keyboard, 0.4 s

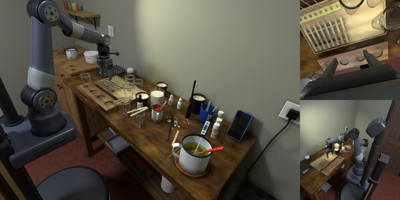R -267 474 1020, 0 100 0, 70 1 -71, 82. Base. Camera 618, 2 54 84, 100 -4 0

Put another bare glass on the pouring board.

> d85 s30
